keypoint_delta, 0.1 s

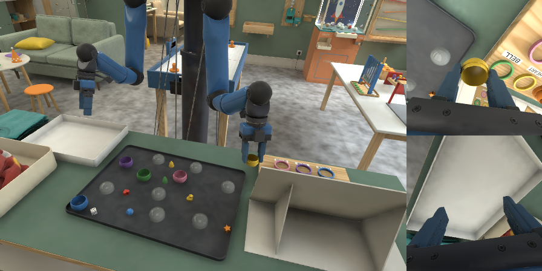R -465 491 918, -12 95 -29, 54 -18 -82, 94. L 191 521 669, 2 98 -20, 99 0 12, 45. Base. Camera 625, 2 55 84, 100 -4 0

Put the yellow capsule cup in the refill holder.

R500500500 L549498485492500500512501503 B500500500
